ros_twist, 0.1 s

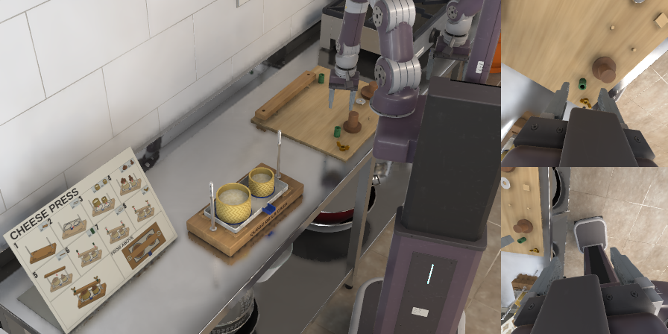R 283 48 299, 0 0 -100, 0 -100 0, 94. L 308 361 121, -1 1 -100, 11 -99 -1, 57. Base. Camera -1521 171 1361, 74 20 -64, 27 -96 0

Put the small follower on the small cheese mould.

right_twist: {linear: {x: 0.003, y: -0.001, z: -0.001}, angular: {x: 0.00, y: 0.00, z: 0.00}}
right_gripper: {position: 0.094}
left_twist: {linear: {x: 0.072, y: -0.101, z: -0.012}, angular: {x: 0.00, y: 0.03, z: -0.04}}
left_gripper: {position: 0.057}
cmd_vel: {linear: {x: 0.000, y: 0.000}, angular: {z: 0.00}}
